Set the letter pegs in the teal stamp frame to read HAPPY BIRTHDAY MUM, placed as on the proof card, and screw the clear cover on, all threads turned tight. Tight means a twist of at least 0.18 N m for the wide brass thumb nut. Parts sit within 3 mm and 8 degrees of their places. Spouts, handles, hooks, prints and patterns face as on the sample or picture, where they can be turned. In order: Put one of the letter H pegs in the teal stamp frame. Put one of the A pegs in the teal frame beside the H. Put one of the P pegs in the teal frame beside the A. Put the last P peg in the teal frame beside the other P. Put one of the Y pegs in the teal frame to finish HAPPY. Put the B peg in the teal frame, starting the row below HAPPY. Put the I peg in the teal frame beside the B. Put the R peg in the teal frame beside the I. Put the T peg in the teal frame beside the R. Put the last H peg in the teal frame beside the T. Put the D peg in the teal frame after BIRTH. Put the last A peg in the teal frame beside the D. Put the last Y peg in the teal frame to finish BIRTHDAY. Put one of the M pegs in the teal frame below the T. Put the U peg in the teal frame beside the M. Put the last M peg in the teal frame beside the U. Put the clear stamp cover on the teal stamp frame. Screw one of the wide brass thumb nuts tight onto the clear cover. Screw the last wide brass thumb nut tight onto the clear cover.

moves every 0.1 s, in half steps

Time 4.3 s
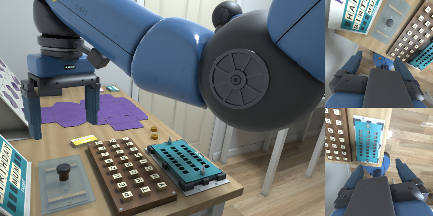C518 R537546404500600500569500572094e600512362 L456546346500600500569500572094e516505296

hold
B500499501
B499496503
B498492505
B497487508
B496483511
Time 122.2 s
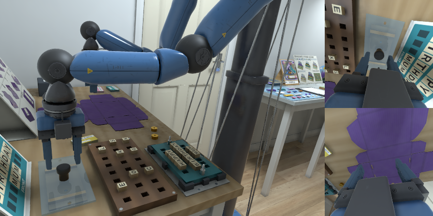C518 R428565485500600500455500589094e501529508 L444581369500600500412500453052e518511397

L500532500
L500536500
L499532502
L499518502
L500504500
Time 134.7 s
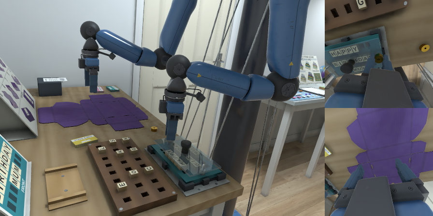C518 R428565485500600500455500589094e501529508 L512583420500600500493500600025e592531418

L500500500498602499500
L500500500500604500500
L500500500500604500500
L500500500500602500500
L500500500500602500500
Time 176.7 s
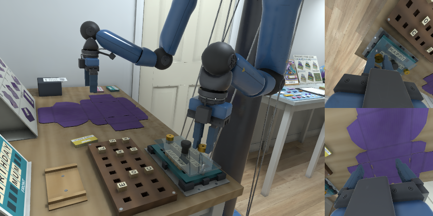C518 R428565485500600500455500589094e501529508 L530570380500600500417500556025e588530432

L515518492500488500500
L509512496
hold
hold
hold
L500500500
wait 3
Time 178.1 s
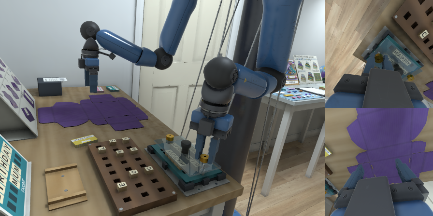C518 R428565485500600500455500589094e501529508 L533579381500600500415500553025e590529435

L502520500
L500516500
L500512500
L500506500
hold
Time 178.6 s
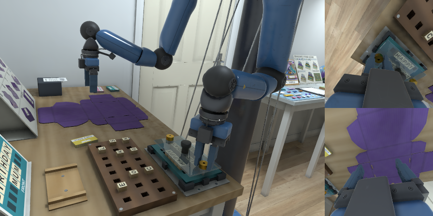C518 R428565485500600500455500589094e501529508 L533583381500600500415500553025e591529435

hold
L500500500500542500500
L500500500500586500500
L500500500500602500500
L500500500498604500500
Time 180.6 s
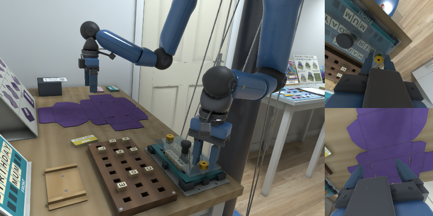C518 R428565485500600500455500589094e501529508 L533583381500600500583500445034e591529435

L500500500
hold
hold
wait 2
L500500500500454500500
L500500500500408500500
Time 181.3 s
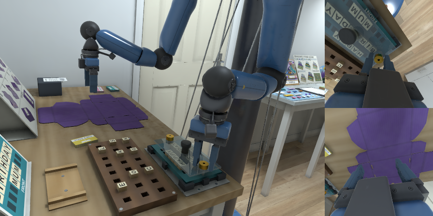C518 R428565485500600500455500589094e501529508 L533583381500600500594500466032e591529435

L500500500500392500500
L500500500500390500500
L500500500500390500500
L500500500500392500500
L500500500500392500500
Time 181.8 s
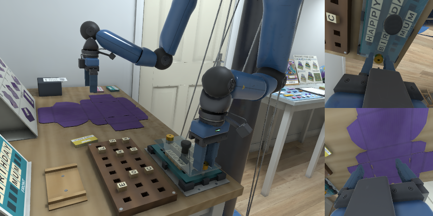C518 R428565485500600500455500589094e501529508 L532583381500600500577500564032e591529435

L502498500500390500500
L502498500500390500500
L500500500500392502500
L500500500500392502500
L500500502500390500500
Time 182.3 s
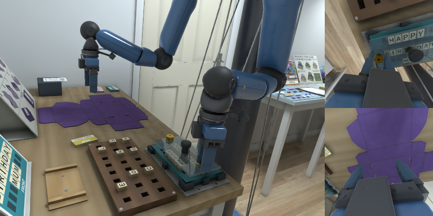C518 R428565485500600500455500589094e501529508 L533583381500600500484500599032e591529436

L500500502500390500500
L500500500502390500500
L500500500502392500500
L500500500500392500500
L500500500500392500500
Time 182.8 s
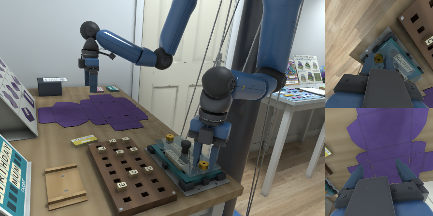C518 R428565485500600500455500589094e501529508 L533583381500600500411500545032e591529435

L500500500500392500500
L500500500500390500500
L500500500500390500500
L500500500500392500500
L500500500498392500500
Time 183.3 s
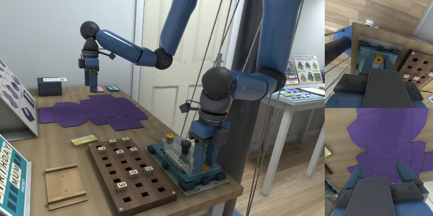C518 R428565485500600500455500589094e501529508 L533583381500600500422500438032e591529435

L500498500498390500500
L500498500500390502500
L500500500500392502500
L500500500500392500500
L500500500500390500500
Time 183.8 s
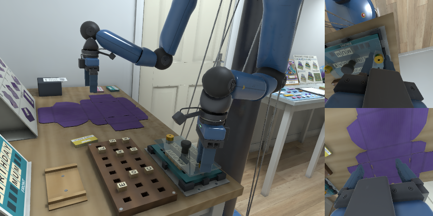C518 R428565485500600500455500589094e501529508 L532583381500600500514500401032e591529435

L500500500500398500500
L502500501500438500500
L500500500500478500500
L500500500
L500500500500500500467
hold
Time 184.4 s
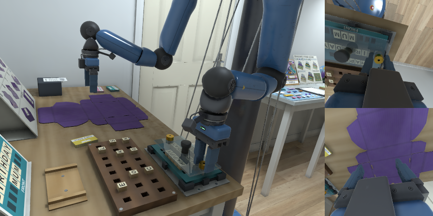C518 R428565485500600500455500589094e501529508 L533583381500600500551500414032e591529435

hold
hold
hold
hold
L500498500500508500500
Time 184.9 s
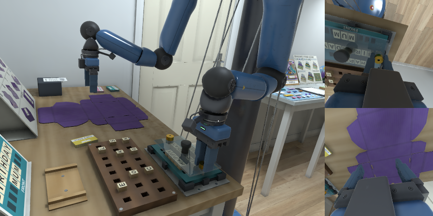C518 R428565485500600500455500589094e501529508 L533583381500600500550500413025e591529435

L500498500500546500500
L500498500500588500500
L500498500500606500500
L500498502500608500500
L500498502500610500500
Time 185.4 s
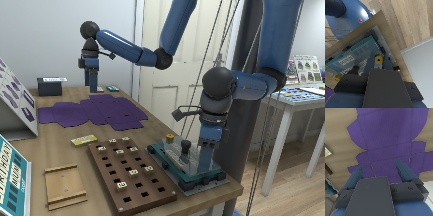C518 R428565485500600500455500589094e501529508 L533583381500600500478500403025e591529436

L500498502500610500500
L500498502500608500500
L500498502500610500500
L500498502500610500500
L500498502500610500500
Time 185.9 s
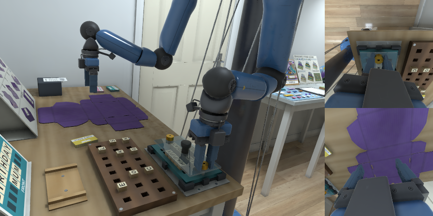C518 R428565485500600500455500589094e501529508 L533584381500600500402500481025e591529436

L500498502500608500500
L500498502500608500500
L500500500500610500500
L500500500500610500500
L500500500498610500500
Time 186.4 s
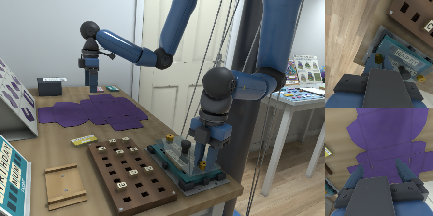C518 R428565485500600500455500589094e501529508 L533584381500600500426500568024e591529435

L500498500498610500500
L500500500500610498500
L500500500500608498500
L500500500500608500500
L500500502500610500500
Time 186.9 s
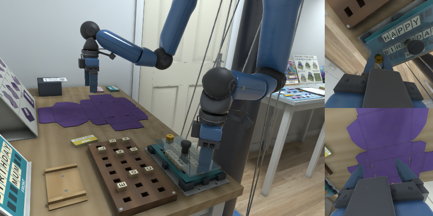C518 R428565485500600500455500589094e501529508 L533584381500600500531500595024e590529435

L500500502498610500500
L500498502500610500500
L500498502500610500500
L500498502500608500500
L500500502500608500500
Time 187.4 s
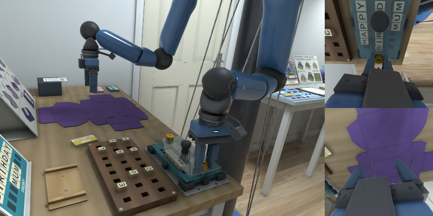C518 R428565485500600500455500589094e501529508 L533584381500600500598500522024e591529435

L500500502500610500500
L500498502500610500500
L500498502500602500510
L500498502500562500508
L500498502500522500500
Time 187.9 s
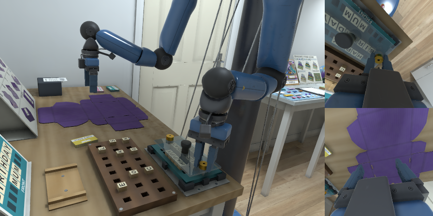C518 R428565485500600500455500589094e501529508 L533584381500600500583500445024e591529435

hold
hold
L500500500
hold
hold
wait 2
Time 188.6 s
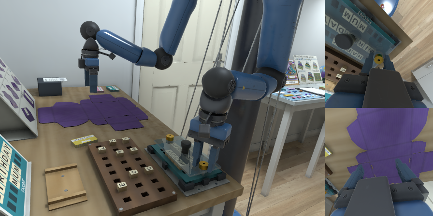C518 R428565485500600500455500589094e501529508 L533584381500600500583500444032e591529435

L500498498
hold
hold
hold
L500500500500454500500
L500500500500408500500
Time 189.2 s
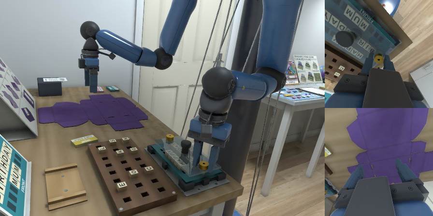C518 R428565485500600500455500589094e501529508 L532584380500600500586500448032e590529435

L500500500500392500500
L500500500500390500500
L500500500500390500500
L500500500500392500500
L500500500500392500500
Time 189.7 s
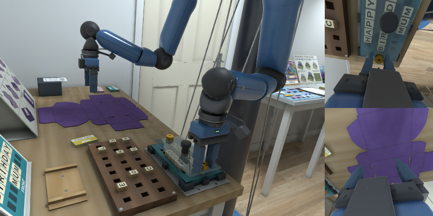C518 R428565485500600500455500589094e501529508 L532584380500600500583500555032e590529435

L502498500500390500500
L502498500500390500500
L500500502500392500500
L500500502500392500500
L500500500500390500500
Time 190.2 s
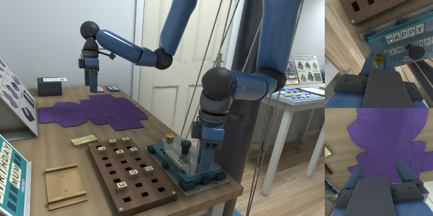C518 R428565485500600500455500589094e501529508 L533584381500600500505500600032e591529435

L500500500500390500500
L500500500500392502500
L500500500500392502500
L500500500500390500500
L500498500500390500500
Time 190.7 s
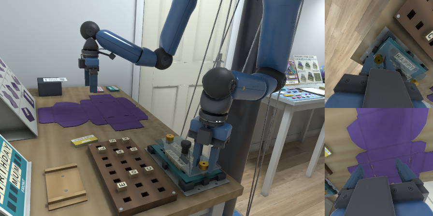C518 R428565485500600500455500589094e501529508 L533584381500600500411500545032e591529435

L500498500500392500500
L500500500500392500500
L500500500500392500500
L500500500500390500500
L500500500500390502500
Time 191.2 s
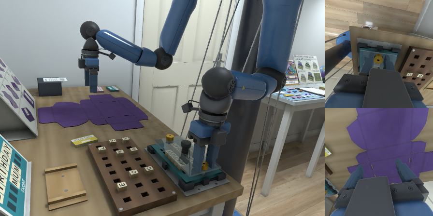C518 R428565485500600500455500589094e501529508 L532584380500600500416500446032e590529435

L500500500500392502500
L500498500500390500500
L500498500500390500500
L500500500500392500500
L500500500500390500500
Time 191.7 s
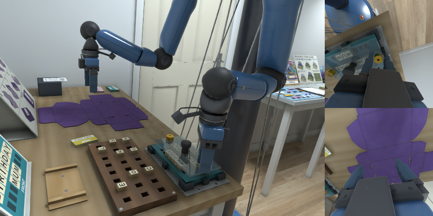C518 R428565485500600500455500589094e501529508 L532584380500600500493500400032e590529435

L500500500500398500500
L500500500500438500500
L500500502500478500500
hold
L502498500500500500467
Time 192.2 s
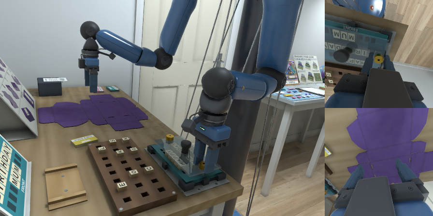C518 R428565485500600500455500589094e501529508 L532584381500600500551500414032e591529435

hold
L500500500
hold
hold
hold
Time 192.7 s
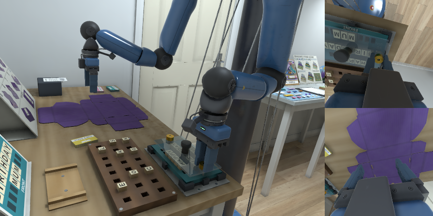C518 R428565485500600500455500589094e501529508 L533584381500600500550500414025e590529435

L500500500500508500500
L500500500500546500500
L500500500500588500500
L500500500500606500500
L500500500500608500500
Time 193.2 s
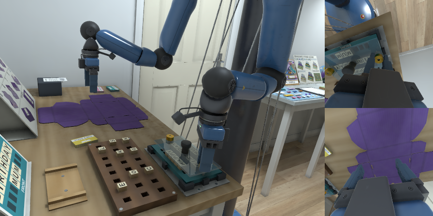C518 R428565485500600500455500589094e501529508 L533584381500600500487500401025e590529435

L500500500500610500500
L500500500500610500500
L500500500500608500500
L500500498500608500500
L500500498500610500500
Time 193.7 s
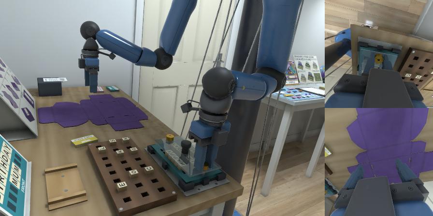C518 R428565485500600500455500589094e501529508 L533584381500600500413500451025e590529435

L500500498500610500500
L500500498500610500500
L500500498500610500500
L500500498498608500500
L500500498498608500500
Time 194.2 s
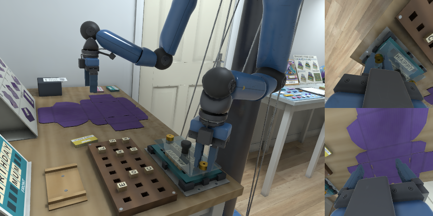C518 R428565485500600500455500589094e501529508 L533584381500600500419500559025e591529435

L500500500500610500500
L500500500500610500500
L500500500500610500500
L500500500500610500500
L500500500500608500500
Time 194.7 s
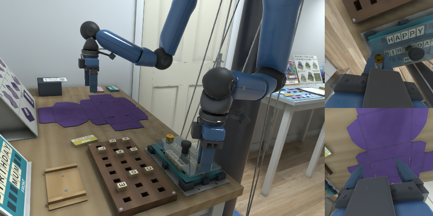C518 R428565485500600500455500589094e501529508 L533584381500600500511500599024e591529435

L500500500500608500500
L500500500500610500500
L500500500500610500500
L500500500498610500500
L500500500498608500500
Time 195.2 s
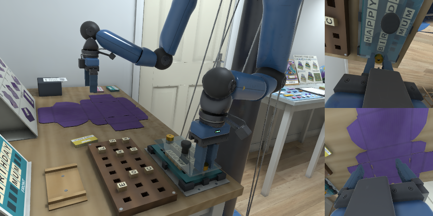C518 R428565485500600500455500589094e501529508 L533584381500600500591500541024e591529435

L500500500500608500500
L500500500500610500500
L500500500500610500500
L500500500500602500510
L500500500500564500508
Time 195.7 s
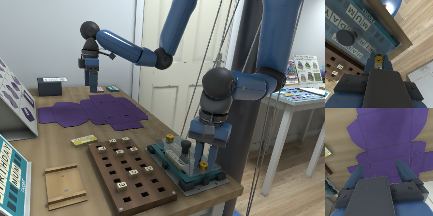C518 R428565485500600500455500589094e501529508 L533584381500600500585500448024e590529435

hold
hold
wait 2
L500500500
hold
hold
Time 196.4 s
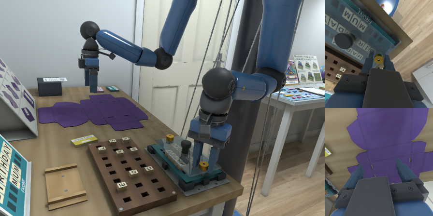C518 R428565485500600500455500589094e501529508 L533584381500600500583500445032e590529435

L500500500500454500500
L500500500500408500500
L500500500500392500500
L500498500500392500500
L500498500500392500500
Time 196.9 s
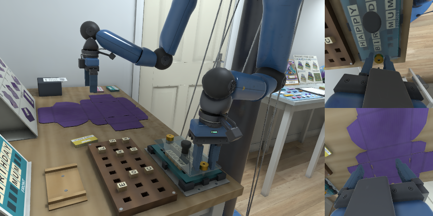C518 R428565485500600500455500589094e501529508 L532584380500600500596500527032e590529435

L500500500500390500500
L500500500500390500500
L500500500500392500500
L500500500500392500500
L500500500500390500500
